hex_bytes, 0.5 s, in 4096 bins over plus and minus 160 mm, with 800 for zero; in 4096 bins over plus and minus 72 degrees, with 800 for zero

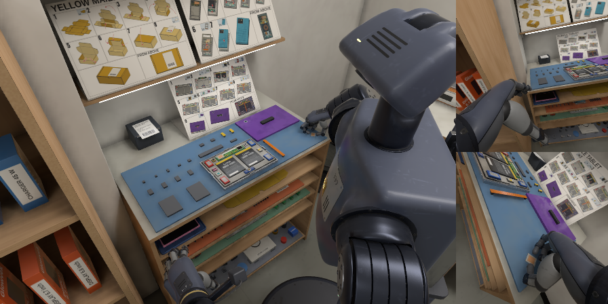R 340 813 1027, 0 100 0, -95 0 32, 12, tips 17 28 107, 17 67 108, 6 44 74, -10 40 66, -22 39 59. L -93 672 354, 16 83 53, 71 27 -64, 96, tips 15 12 123, 21 -106 124, 4 -106 125, -13 -107 122, -28 -104 102. Camera 817, -2 66 75, 100 4 0

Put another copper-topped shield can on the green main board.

7FD8047FB800800800F6080083980081779C7FD800800800800800800800800800800800800800800800000800800800800800800800800800800800800800800800
